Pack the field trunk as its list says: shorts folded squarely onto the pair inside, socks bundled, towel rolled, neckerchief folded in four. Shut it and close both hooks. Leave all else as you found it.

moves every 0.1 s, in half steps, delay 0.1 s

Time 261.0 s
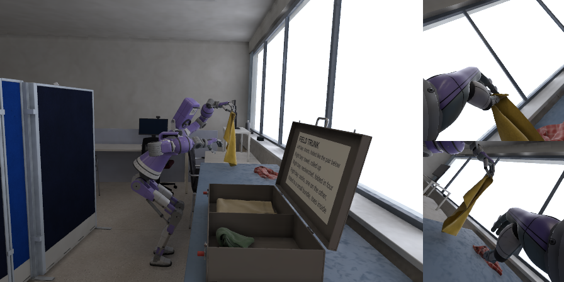C508 R513585771553571547553429546050t515514624i521579625m504579625r487580622e410578703 L545516852565571474434570526000t519454622i524442626m505447624r488449622e475546926

hold
hold
hold
hold
hold
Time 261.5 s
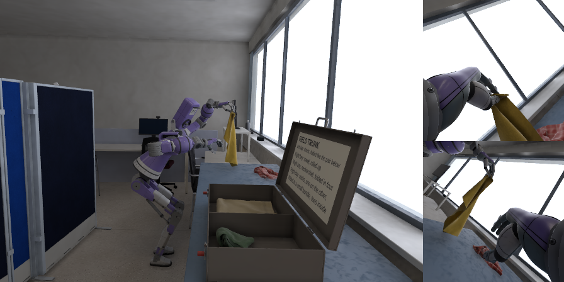C508 R513585771553571547553429546050t515514624i521579625m504579625r487580622e410578703 L545516852565571474434570526000t519454622i524442626m505447624r488449622e475546926

hold
hold
hold
hold
hold
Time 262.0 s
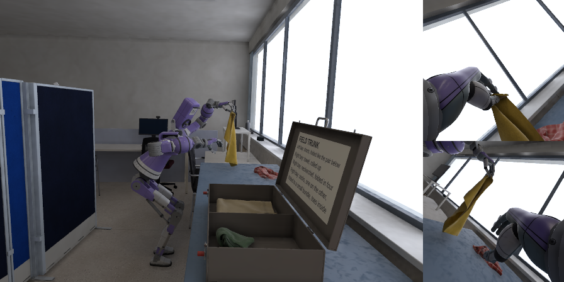C508 R513585771553571547553429546050t515514624i521579625m504579625r487580622e410578703 L545516852565571474434570526000t519454622i524442626m505447624r488449622e475546926

hold
hold
hold
hold
hold
